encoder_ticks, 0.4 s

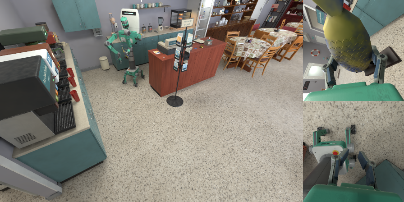R joints 80 9 23 117 -148 -42 -22, 221 -196 621, 0 0 -100, -26 -96 0, 28. L joints 123 -15 18 138 -158 -95 -52, 471 169 983, 97 0 -23, -18 -62 -76, 83. Torso joints 347. Base. Camera 2601 1647 2044, -67 -29 -68, -39 92 -1
2957,2149,2306,3377,365,1565,1792,28,3443,1882,2250,3617,256,969,1456,83,347,0,0,2048

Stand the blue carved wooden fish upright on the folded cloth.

2956,2148,2306,3377,365,1564,1793,28,3443,1882,2250,3618,256,968,1456,73,347,133,4,2145
